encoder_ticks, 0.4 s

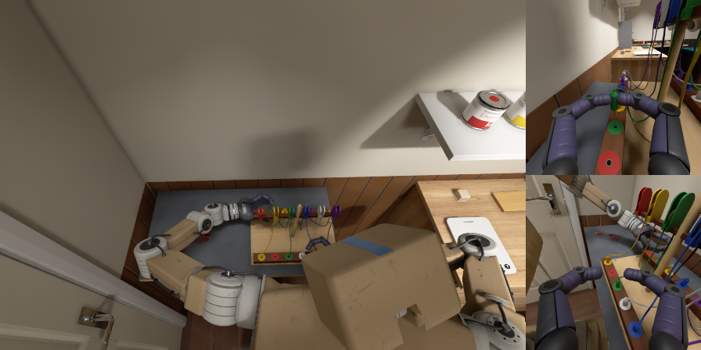R joints 68 28 -107 136 5 -33 150, 227 90 158, 14 95 -29, 99 -14 0, 28, tips 0 -23 130, 0 22 131. L joints 34 63 -64 94 -4 42 142, 421 208 102, 36 -93 -7, -93 -36 -1, 4, tips 0 11 128, 0 -9 129. Torso joints 504. Base. Camera -75 182 1012, 57 9 -82, 15 -99 0
2819,2362,836,3597,2099,1671,3753,28,0,-23,130,0,22,131,2430,2766,1325,3121,2005,2522,3658,4,0,11,128,0,-9,129,504,0,0,2048

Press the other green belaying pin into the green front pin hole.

2819,2362,836,3597,2100,1670,3752,28,0,-23,130,0,22,131,2421,2746,1317,3087,2006,2538,3635,0,0,-6,116,0,18,108,504,0,0,2048
